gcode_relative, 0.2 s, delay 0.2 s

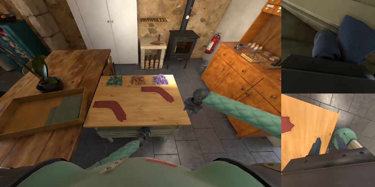R 507 -375 934, 0 1 -100, -86 -51 0, 48. L 525 -88 600, 82 -46 -34, 36 88 -32, 4. Base. Head 0 50. Camera 134 -5 1609, 64 0 -77, 0 -100 0

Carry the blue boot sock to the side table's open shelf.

T2 G91 G1 X3.3 Y2.8 Z-0.4 A0.0 B0.0 C0.0 S0.5
